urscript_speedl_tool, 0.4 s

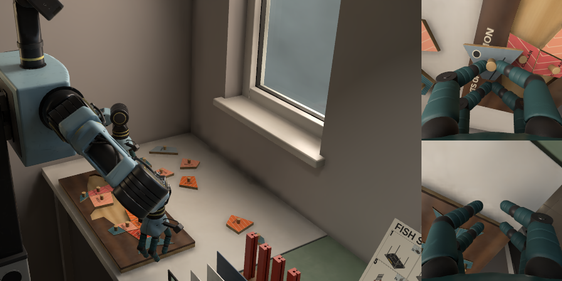R -133 974 1224, 0 100 0, -46 0 -89, 23, tips 19 -19 131, 19 20 131, -19 20 131, -19 -20 131. L -303 974 1715, 1 100 0, -64 1 -77, 7, tips 19 11 130, 19 -12 130, -19 -6 131, -19 6 130. Base. Camera 1872, 1 44 90, 100 -3 0

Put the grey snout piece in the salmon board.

speedl(in_tool([-0.001, 0.000, 0.000, 0.00, 0.00, 0.00]), a=5) # right
rq_move(203) # right
set_thumb([0.000, 0.000, 0.000]) # right
set_index([0.000, 0.000, 0.000]) # right
set_middle([0.000, 0.000, 0.000]) # right
set_ring([0.000, 0.000, 0.000]) # right
speedl(in_tool([-0.167, 0.094, -0.001, 0.00, 0.00, 0.23]), a=5) # left
rq_move(255) # left
set_thumb([0.000, 0.000, 0.000]) # left
set_index([0.000, 0.000, 0.000]) # left
set_middle([0.000, 0.000, 0.000]) # left
set_ring([0.000, 0.000, 0.000]) # left
set_base([0.000, 0.000, 0.000])
